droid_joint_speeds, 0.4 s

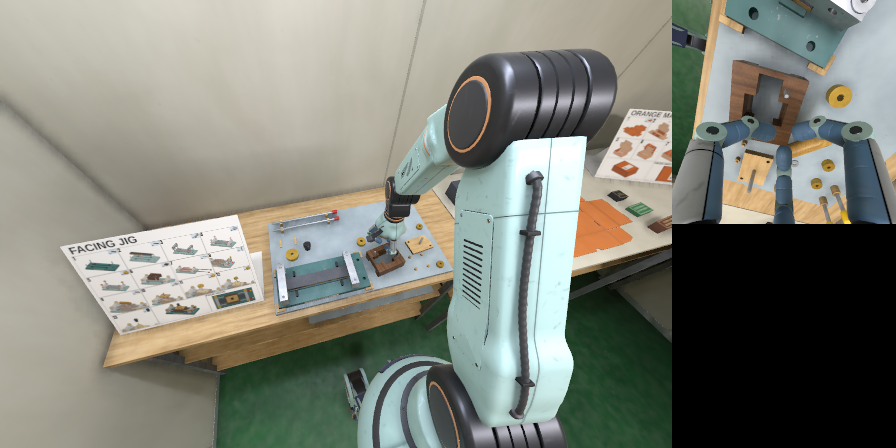R joints 10 28 118 3 27 -7, 409 -72 83, 0 0 -100, 100 -8 0, 21, tips 0 -18 133, 16 9 133, -16 9 132. Torso joints 290. Base. Camera 44 192 734, 59 -15 -79, -24 -97 0

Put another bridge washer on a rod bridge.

[0.31, 0.41, -0.63, 0.06, 0.23, 0.02, 0.86, 0.000, 0.000, 0.000, 0.000, 0.000, 0.000, 0.000, 0.000, 0.000, 0.000, 0.000, 0.000, 0.000]
